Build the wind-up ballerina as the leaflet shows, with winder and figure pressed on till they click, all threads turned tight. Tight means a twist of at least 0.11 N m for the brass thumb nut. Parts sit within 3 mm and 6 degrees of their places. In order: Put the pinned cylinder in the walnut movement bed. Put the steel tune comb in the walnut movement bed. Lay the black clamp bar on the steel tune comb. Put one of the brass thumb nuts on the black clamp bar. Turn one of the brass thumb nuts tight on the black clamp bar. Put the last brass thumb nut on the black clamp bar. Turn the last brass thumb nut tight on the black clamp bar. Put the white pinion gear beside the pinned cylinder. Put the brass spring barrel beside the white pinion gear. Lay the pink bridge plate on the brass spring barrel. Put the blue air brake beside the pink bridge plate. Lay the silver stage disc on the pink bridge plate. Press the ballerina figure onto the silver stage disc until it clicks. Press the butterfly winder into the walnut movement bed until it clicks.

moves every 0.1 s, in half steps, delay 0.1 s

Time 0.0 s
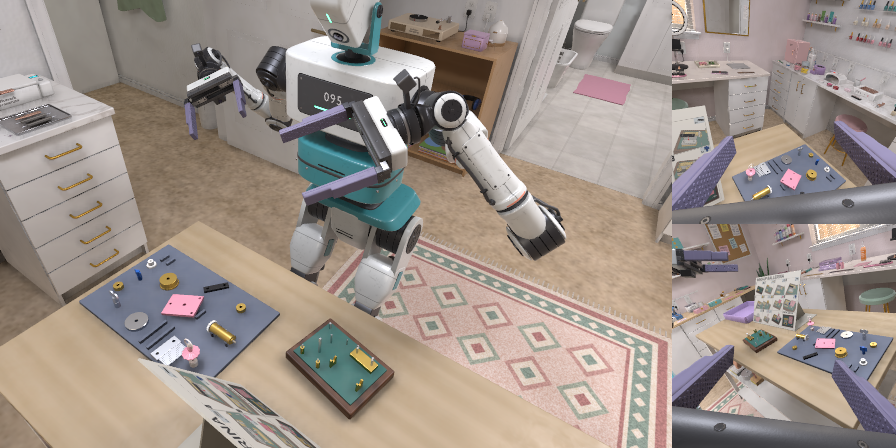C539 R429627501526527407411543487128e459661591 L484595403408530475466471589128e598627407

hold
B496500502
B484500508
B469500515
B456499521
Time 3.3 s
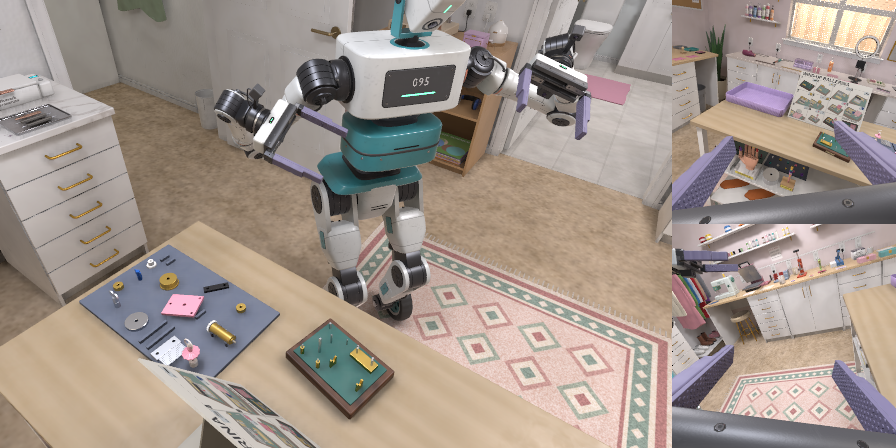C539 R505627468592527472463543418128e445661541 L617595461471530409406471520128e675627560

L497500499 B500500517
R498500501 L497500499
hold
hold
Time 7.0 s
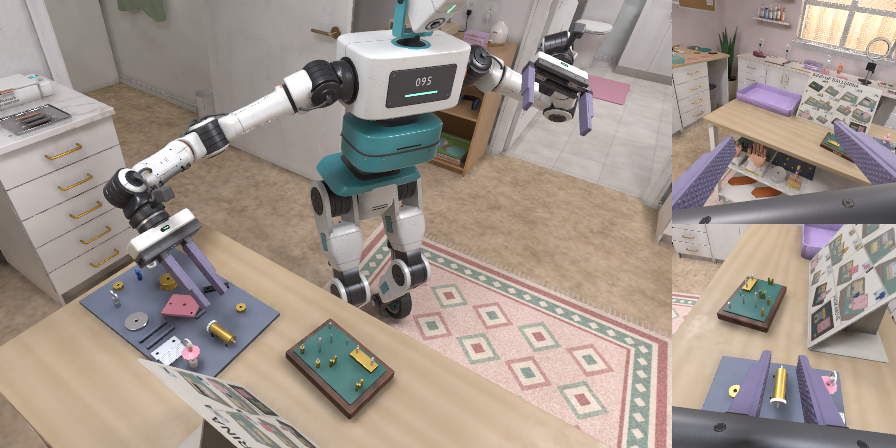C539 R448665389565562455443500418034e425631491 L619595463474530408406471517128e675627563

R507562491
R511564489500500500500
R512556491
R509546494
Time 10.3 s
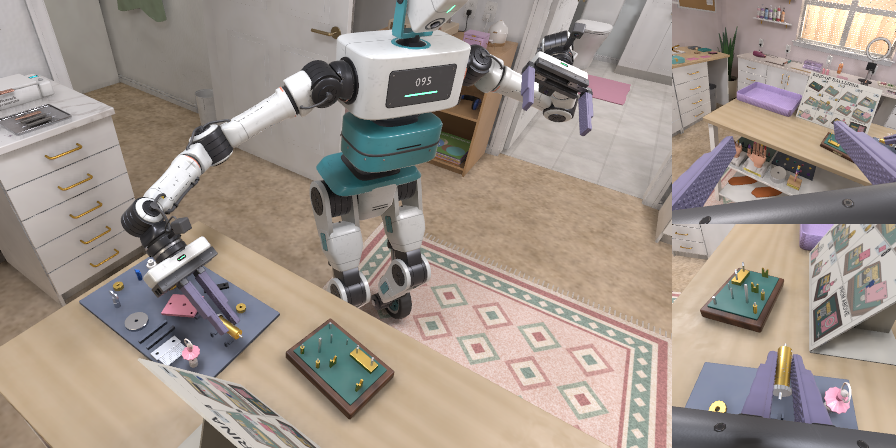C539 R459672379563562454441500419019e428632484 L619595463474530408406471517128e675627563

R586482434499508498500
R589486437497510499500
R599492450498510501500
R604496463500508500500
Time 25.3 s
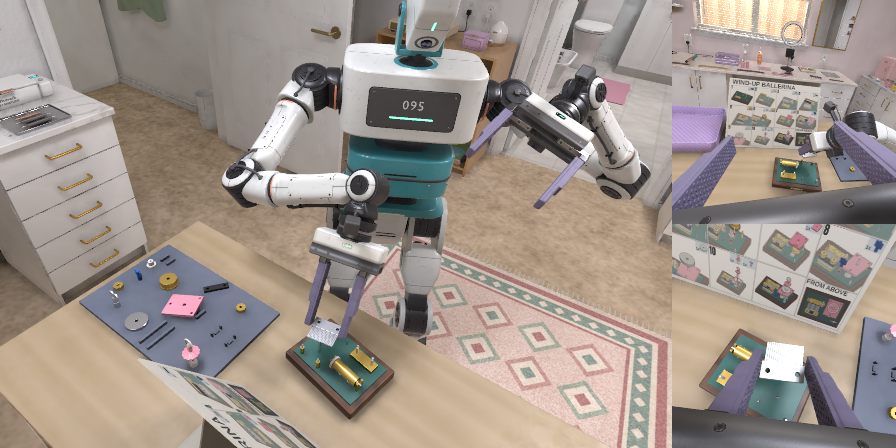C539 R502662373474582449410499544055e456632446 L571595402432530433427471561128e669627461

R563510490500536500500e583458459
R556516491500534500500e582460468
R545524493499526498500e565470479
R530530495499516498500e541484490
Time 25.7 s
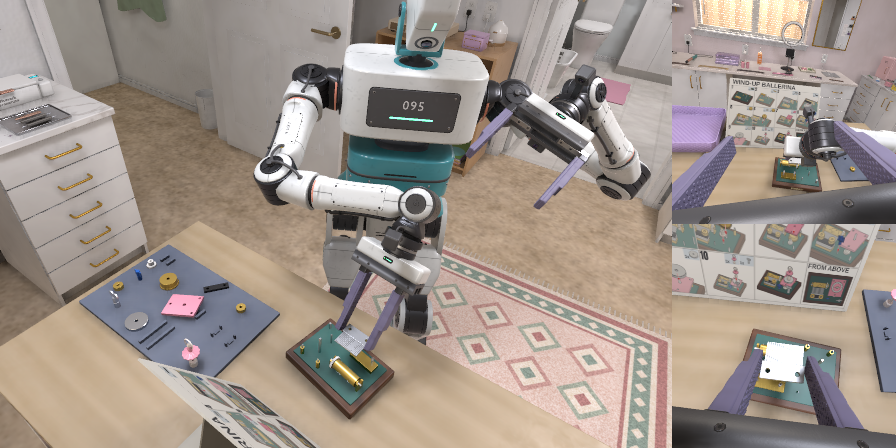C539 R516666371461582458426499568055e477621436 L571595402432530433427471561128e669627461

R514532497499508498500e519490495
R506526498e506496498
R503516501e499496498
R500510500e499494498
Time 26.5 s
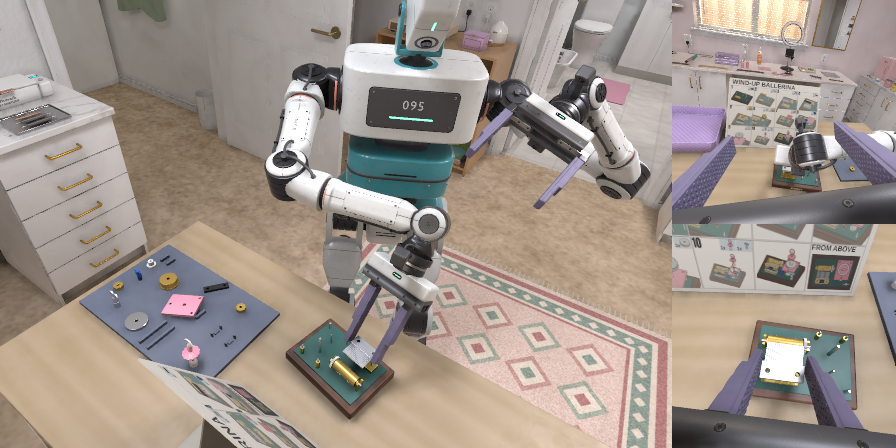C539 R518673371460582459429500570055e479619435 L571595402432530433427471561128e669627461

hold
R500500500500502500500
R500502500e505490496
R503506501501502502500e506490498
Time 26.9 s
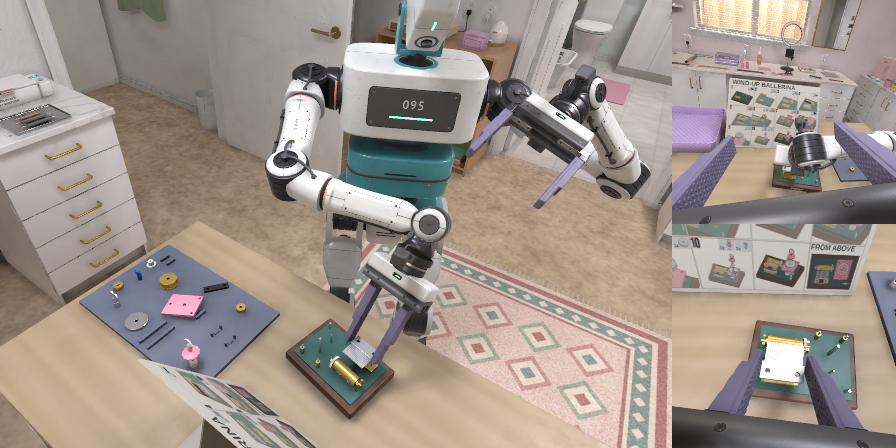C539 R518673370459582460430500571055e480618435 L571595402432530433427471561128e669627461

R501506502e504492499
R500506500e500496500
R499508498e498500501
R500512500
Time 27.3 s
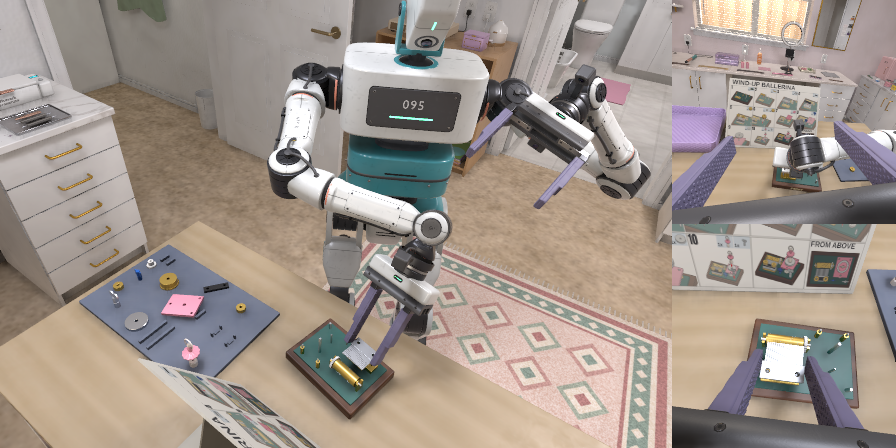C539 R518675370459582460430499571055e480617434 L571595402432530433427471561128e669627461

R500514500
R500516500
R500518500
R500514500
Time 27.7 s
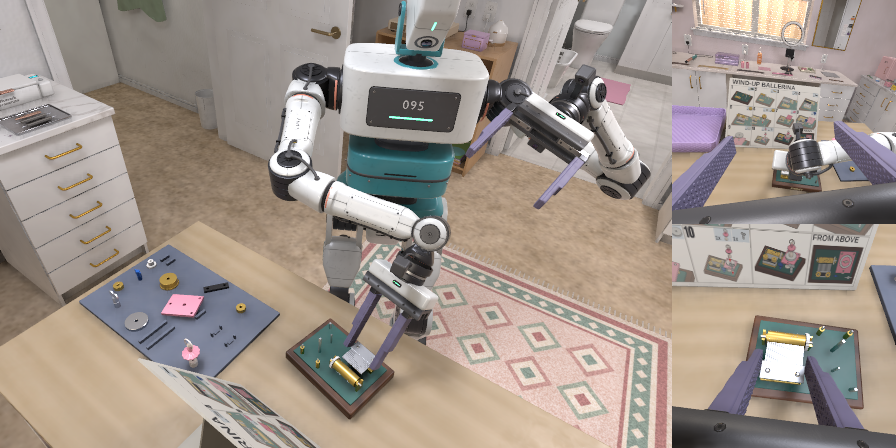C539 R518678370458582460430499571055e481619435 L571595402432530433427471561128e669627461

R500508500
R500504500
R500504500
hold
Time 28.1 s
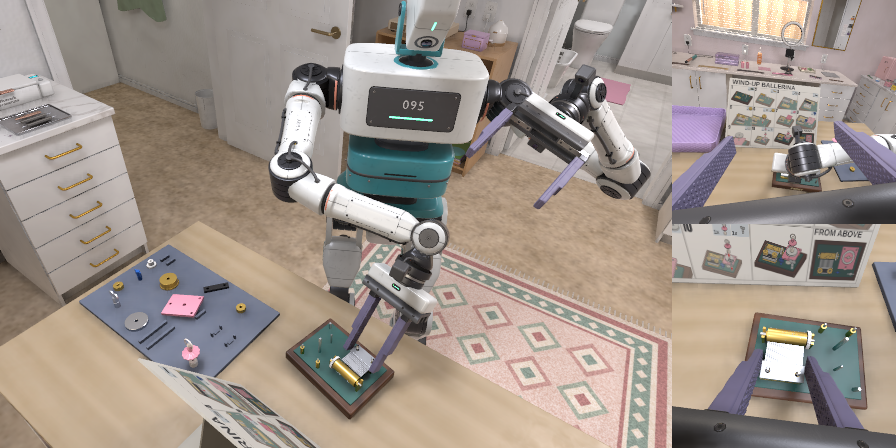C539 R518680370459582460430499571055e481620435 L571595402432530433427471561128e669627461

hold
hold
R500500500500500500510
R500500500500500500506
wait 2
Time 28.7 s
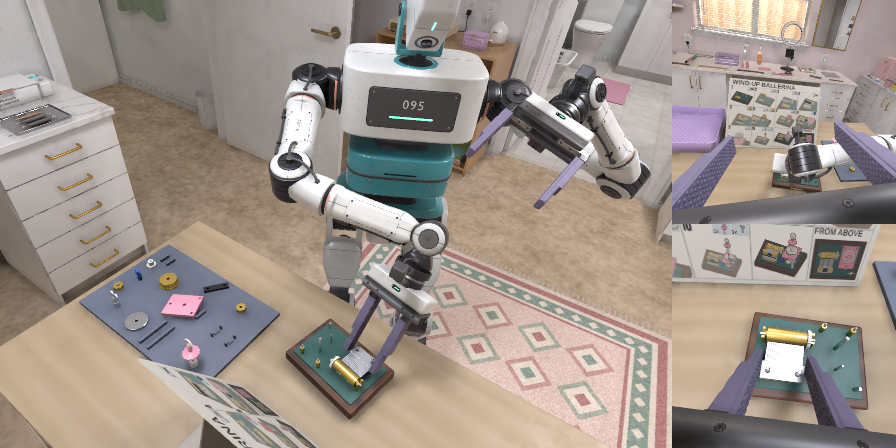C539 R518680370459582460430499571064e481620435 L571595402432530433427471561128e669627461

hold
hold
R500490500
R498476501
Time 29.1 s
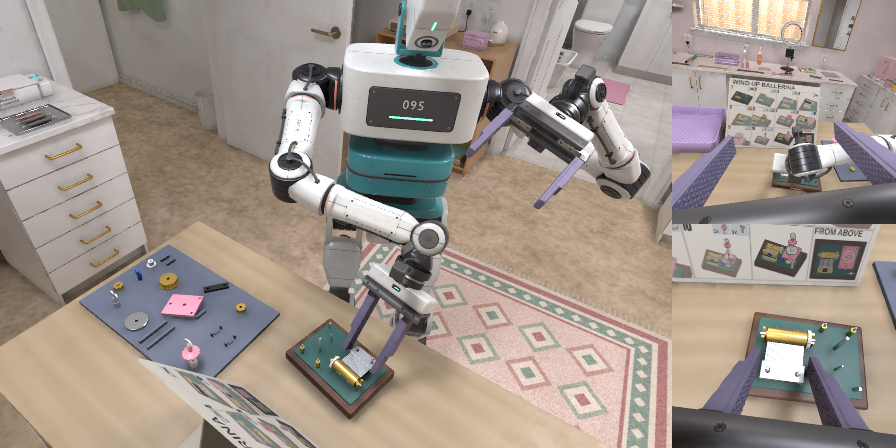C539 R518679370459582460430499571061e481620435 L571595402432530433427471561128e669627461

R485460510500502500494e479468495
R459450527500508500500e452458499
R433454542500512500485e429456506
R416476555500514500500e417458513
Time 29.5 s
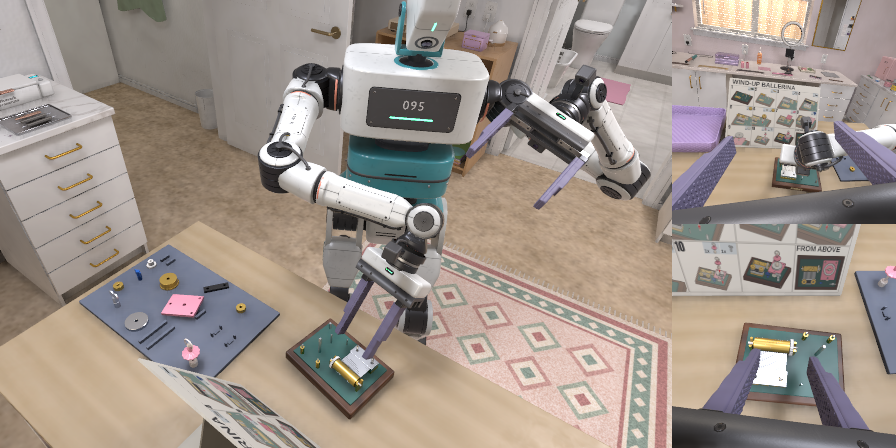C539 R510670376457582462433500574053e471612435 L571595402432530433427471561128e669627461

R409490559500514500486e414456521
R406494561502516499500e417458529 Le501496502
R406496561502518499494e418464532
R406500561502516499500e423468539 Le500498500
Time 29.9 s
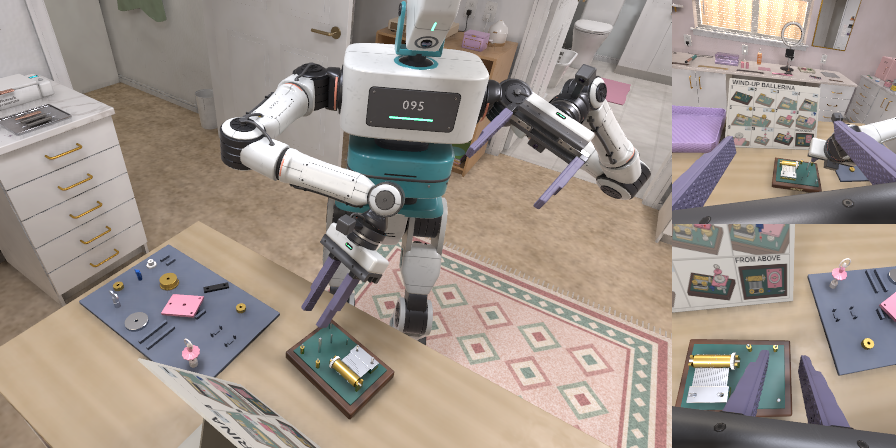C539 R490668388453582466442501581033e453603441 L571595402432530433427471561128e669627461

R406500561503516501496e427472544
R404500562503516501500e429484549
R406502561502516499500e427494559
R406504561500516500500e429500565
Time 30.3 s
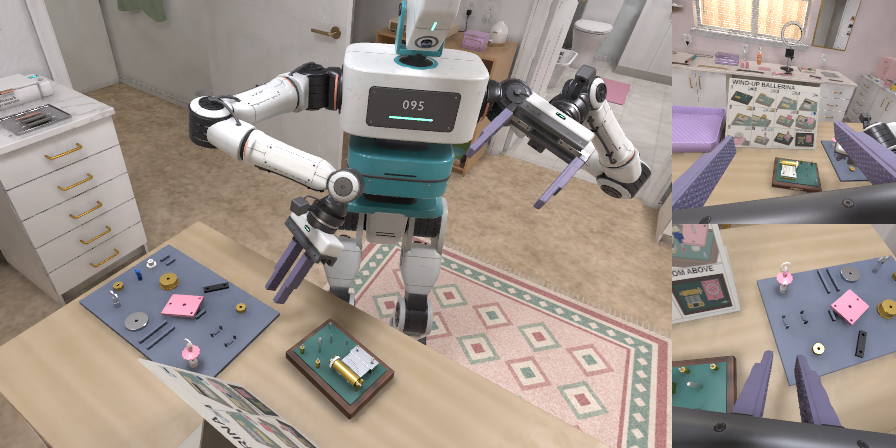C539 R469668401450582472451500587029e436599452 L571595402432530433427471561128e669627461

R408506560501516502500e434502567
R408506560503516501500
R411508559503516501500
R417508552500514500500
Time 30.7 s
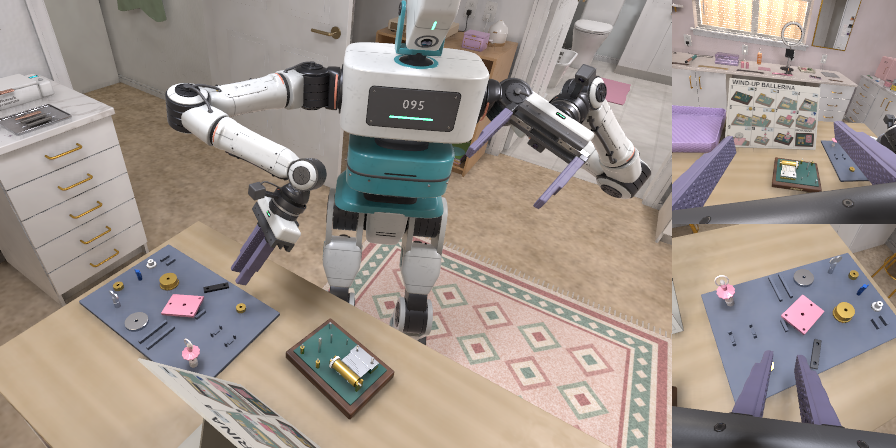C539 R449669414447582478462500592029e422600468 L571595402432530433427471561128e669627462

R433512542500512500500
R455520528501508502500
R478522515501504502500
R491520506
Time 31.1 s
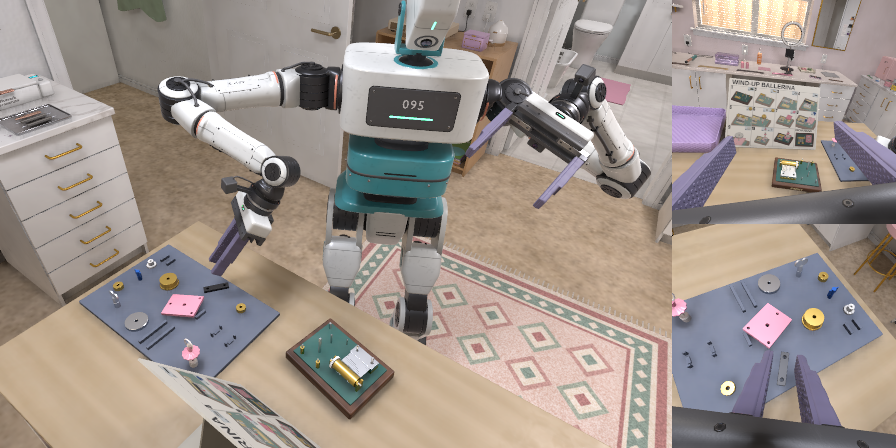C539 R439673421446582481467500594029e417602478 L571595402432530433427471561128e669627461

R498514501
R500510500
R500506500
hold
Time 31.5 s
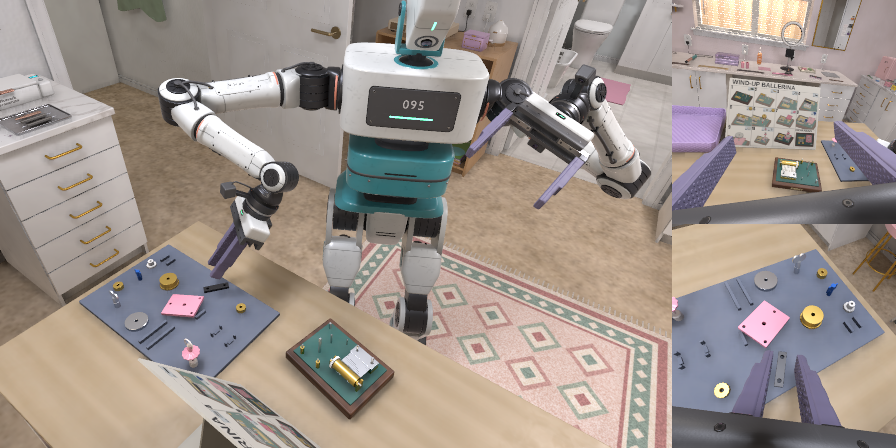C539 R438675421446582481467500595029e417603478 L571595402432530433427471561128e669627461

hold
R497516497
R492532497
R490542495
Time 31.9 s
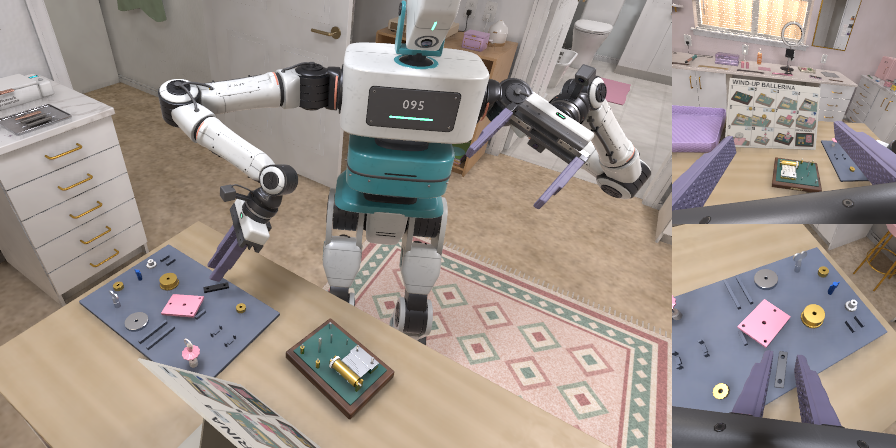C539 R437679421446582481467500595029e417604478 L571595402432530433427471561128e669627461

R490540495
R495530498e502504495
R497522499
R499512498
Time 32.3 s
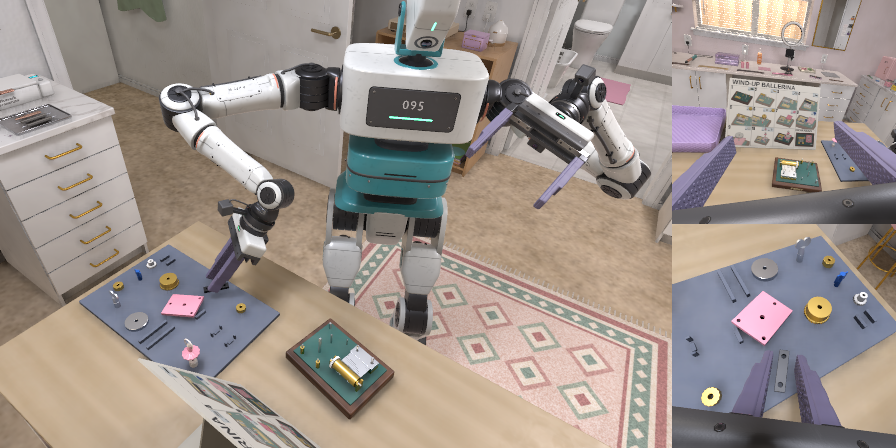C539 R436686420445582481467500595029e417606477 L571595402432530433427471561128e669627461

R500508500
hold
R500502500
hold
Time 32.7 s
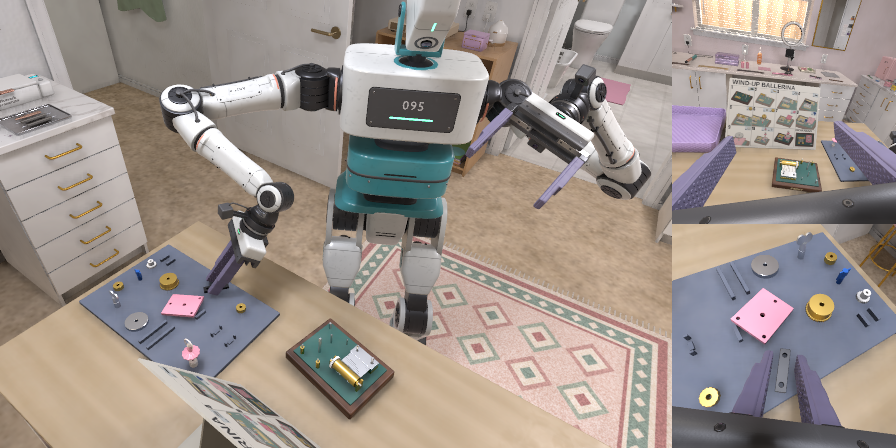C539 R436687420446582481467500595029e417606477 L571595402432530433427471561128e669627461

hold
R500500500500500500494
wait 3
R500500500500500500494
R500500500500500500494
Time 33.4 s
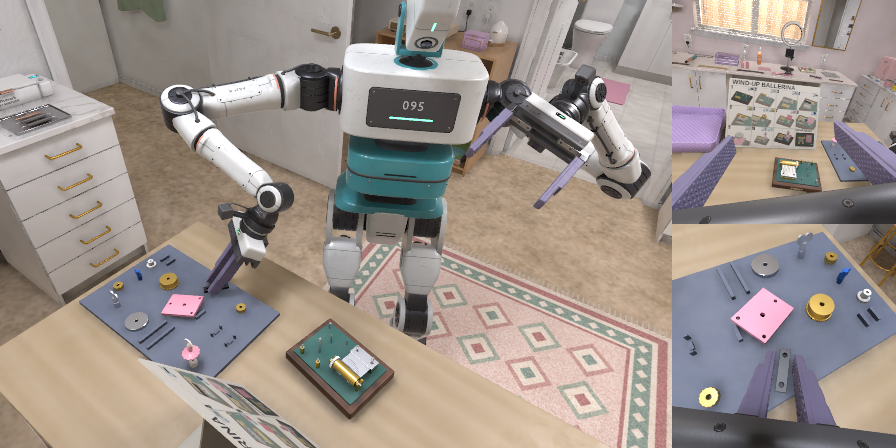C539 R436687420446582481467500595019e417606477 L571595402432530433427471561128e669627461

R500500500500500500494
R500500500500500500494
R500500500500500500495
hold
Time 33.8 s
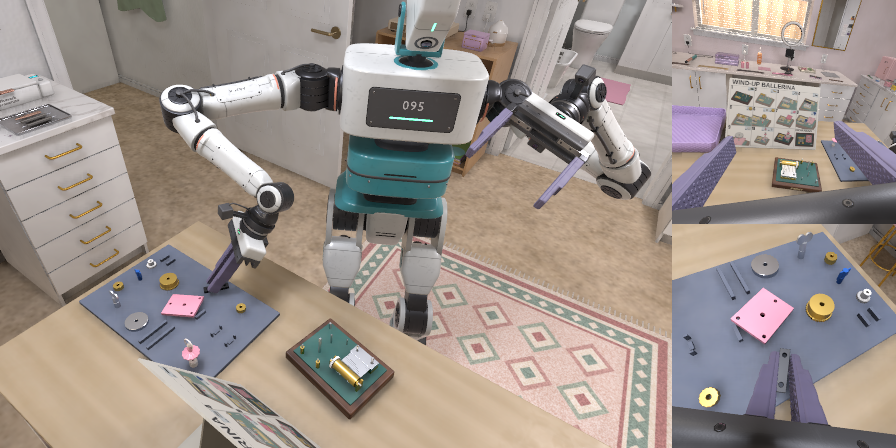C539 R436687420446582481467500595013e417606477 L571595402432530433427471561128e669627461

R500496500500500500496
R502484499500500500504
R506468498500496500500
R523458487500484500500
R540458476500472500500
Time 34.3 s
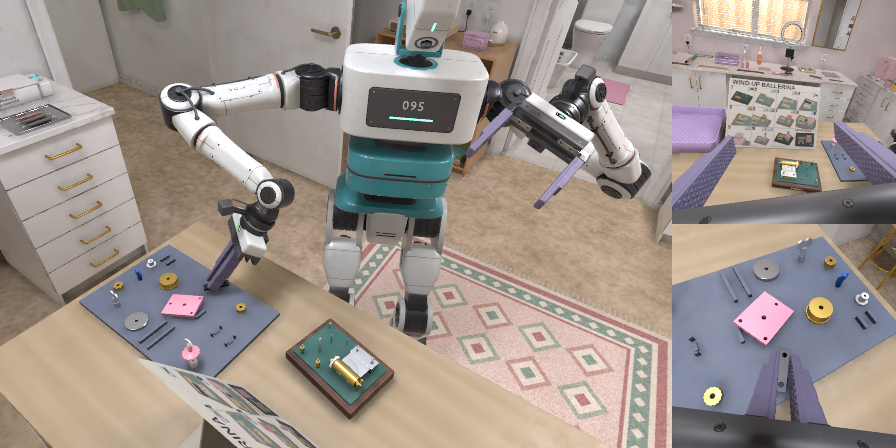C539 R437682419446582480465500594013e417604477 L571595402432530433427471561128e669627461

R553468471500466500500
R554478468500464500500
R554484468500462500500e510488483
R557484469500462500500
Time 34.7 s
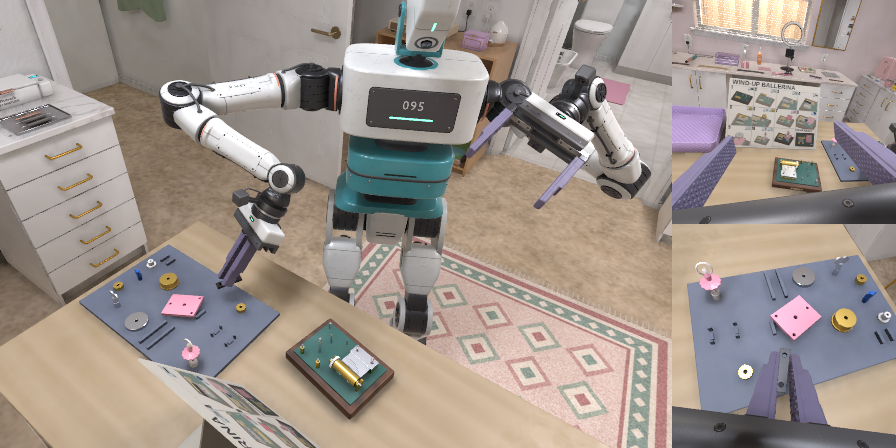C539 R447676414452582469445500584013e418603475 L571595402432530433427471561128e669627461

R557484469500462500500
R556484467500462500500
R554484468499462498500
R554486468499462498500
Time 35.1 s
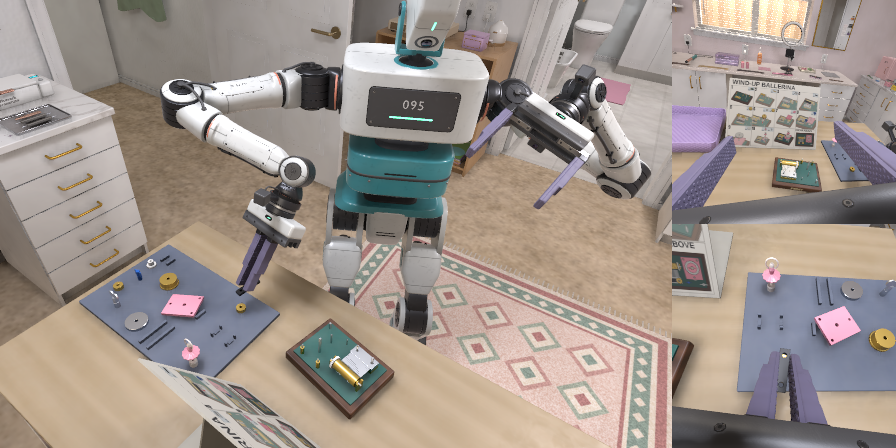C539 R460672406464582455421499562013e420601471 L571595402432530433427471561128e669627461

R554488468500464500500
R554488468500464500500e506488489
R554490468500462500500e508488488
R557492469500462500500e506494489
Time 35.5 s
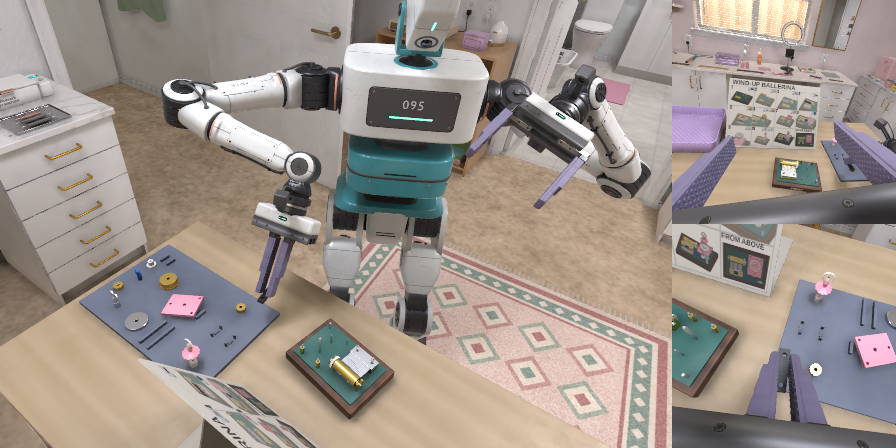C539 R472670399478582447407499538013e422599468 L571595402432530433427471561128e669627461

R557494469499462498500e505494491
R554496468499462498500
R554494468500464500500
R555496470500464500500
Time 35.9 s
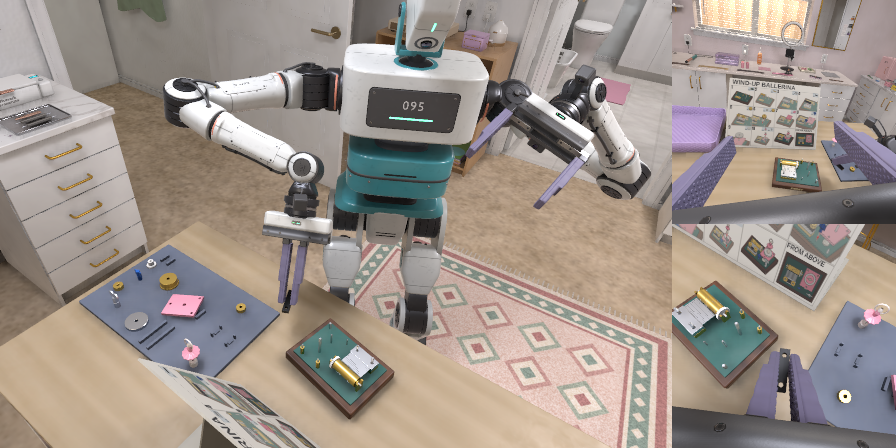C539 R484668392494582443400499510013e424598465 L571595402432530433427471561128e669627461

R557498469499462498500
R554500468499462498500
R554502468500462500500e514494481
R555504470500462500500e519492477
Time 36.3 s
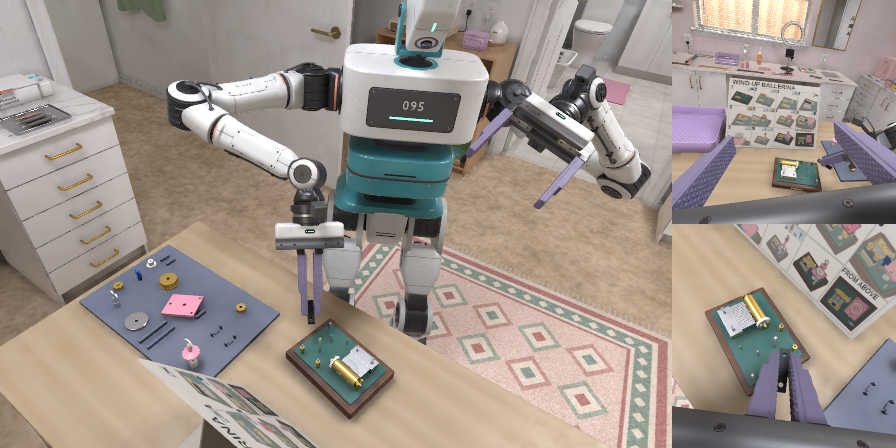C539 R496668386510582444402500482013e427597461 L571595402432530433427471561128e669627461

R555502470500464500500
R554502468500464500500
R554504468500462500500
R555504470499462498500
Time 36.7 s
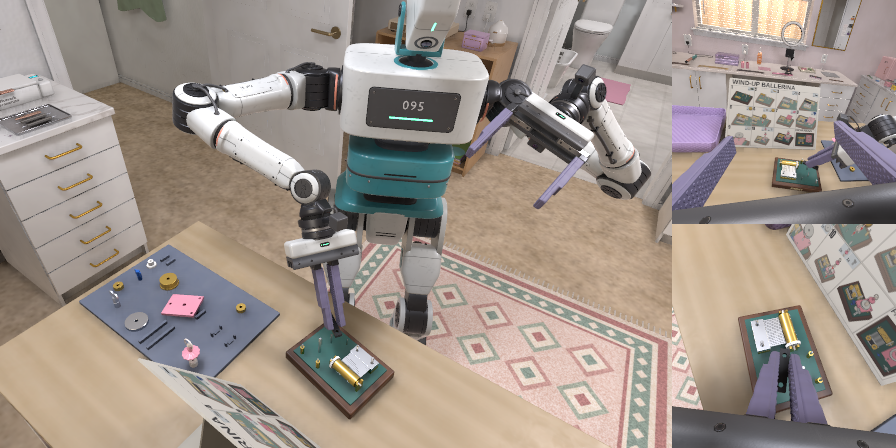C539 R508669379525582449411499455013e433597455 L571595402432530433427471561128e669627461

R551504471500464500500
R545504473498468501500
R537504479497476499500
R525506486499484498500
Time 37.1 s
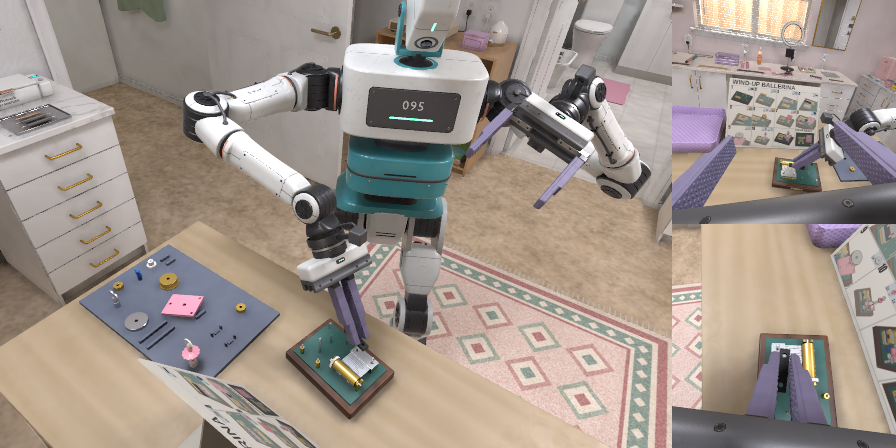C539 R519670373537582457425500434013e439599450 L571595402432530433427471561128e669627461

R514508492500490500500e512500491
R507512497500494500500
R502512499
R500510500
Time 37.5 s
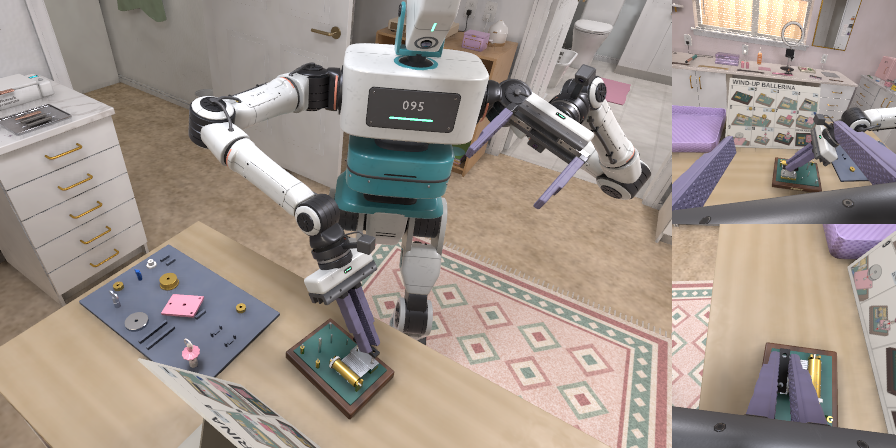C539 R522671371540582459429500429013e441600448 L571595402432530433427471561128e669627461

hold
hold
hold
R500502500
R502506499498500501500
